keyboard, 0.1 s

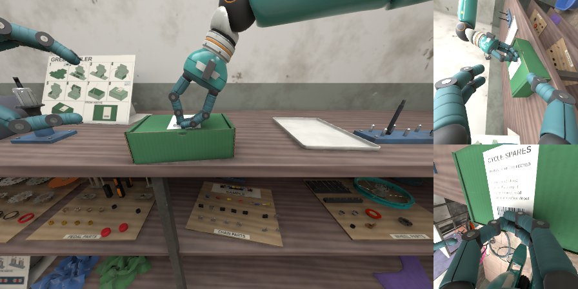R -77 90 325, -50 87 -4, 86 50 10, 0, tips 0 -5 144, 12 5 145, -12 5 145. L -224 15 231, 85 21 49, -10 97 -24, 72, tips 0 45 146, 12 -44 147, -12 -44 147. Base. Head 0 25. Camera 181, 0 42 91, 100 0 0

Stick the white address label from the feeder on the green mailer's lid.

R> d2 w9
